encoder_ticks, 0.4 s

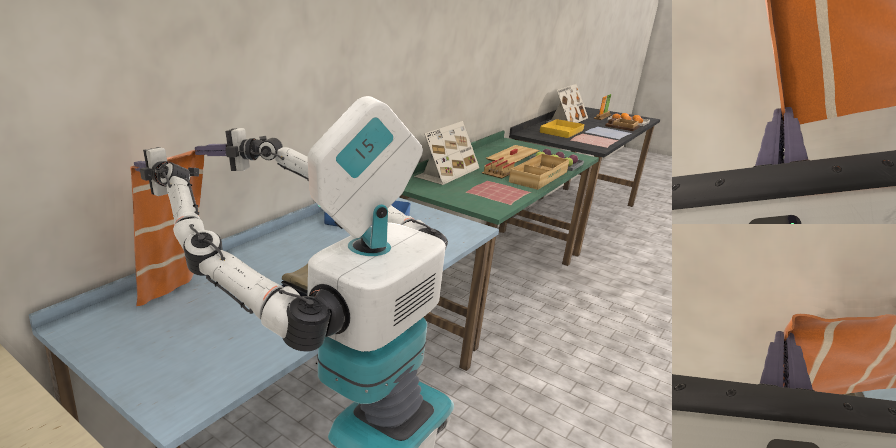R joints 102 14 -78 33 -94 26 -89, 862 -125 1324, 92 35 -14, -15 1 -99, 3. L joints 102 7 -75 35 50 -32 -57, 864 98 1322, 97 -18 -15, -16 1 -99, 3. Torso joints 377. Base. Camera -632 986 1880, 58 -71 -41, -77 -64 3
3211,2204,1163,2429,979,2347,1040,3,3204,2132,1191,2448,2616,1679,1402,3,377,0,0,2048

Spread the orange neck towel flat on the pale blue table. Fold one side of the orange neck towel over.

3212,2348,1061,2719,786,2362,1376,0,3170,2263,1156,2726,2528,1571,1580,0,377,0,0,2048
